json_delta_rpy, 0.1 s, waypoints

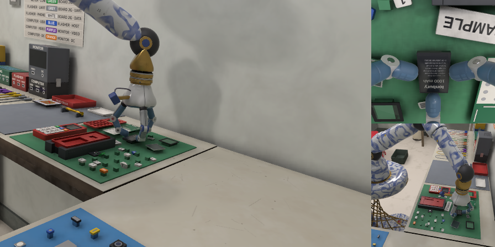R 557 -201 865, 0 -1 -100, 57 82 -1, 37, tips 0 -26 133, 23 14 133, -22 13 132. Base. Camera -83 -678 1122, 86 45 -24, 49 -86 13

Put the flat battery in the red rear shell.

{"arm": {"position": {"x": -6.2, "y": 2.4, "z": 6.8}, "rotation": {"roll": 0.7, "pitch": 0.0, "yaw": 0.0}, "grip": 0.16, "thumb": {"thumb_x": 0.0, "thumb_y": 2.7, "thumb_z": -1.1}, "index": {"index_x": -2.9, "index_y": -2.3, "index_z": -1.2}, "middle": {"middle_x": 0.6, "middle_y": -0.2, "middle_z": 0.3}}, "base": {"forward": 0.2, "left": -0.2, "turn_left": 0.0}}
